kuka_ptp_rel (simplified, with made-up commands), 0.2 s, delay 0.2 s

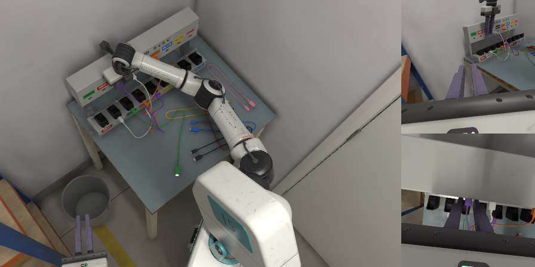R joints 70 46 -49 62 -123 96 35, 604 -461 953, 18 -10 -98, -48 -87 0, 26. L joints 43 57 -71 114 152 -4 85, 496 43 966, 51 -84 -17, -86 -51 -3, 16. Torso joints 376. Base. Camera 185 185 2254, 5 -40 -91, -93 -35 10

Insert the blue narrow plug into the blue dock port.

R: PTP_REL {A1 0.27, A2 0.55, A3 0.18, A4 1.30, A5 0.34, A6 1.01, A7 0.56}
